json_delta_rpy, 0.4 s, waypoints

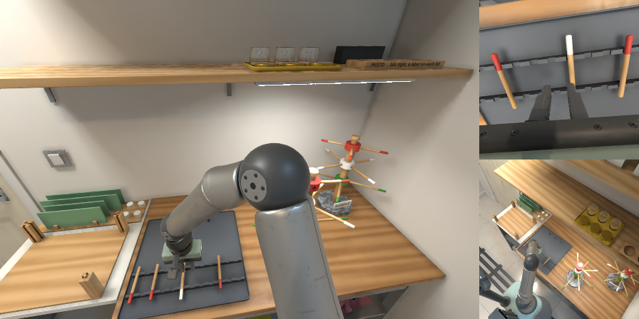R 423 252 82, 8 0 -100, 4 100 0, 23. Base. Head -9 30. Camera 22 137 724, 85 -13 -51, -15 -99 0

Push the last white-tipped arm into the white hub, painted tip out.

{"arm": {"position": {"x": -7.4, "y": 24.2, "z": -19.8}, "rotation": {"roll": -0.2, "pitch": -0.2, "yaw": 2.2}}}
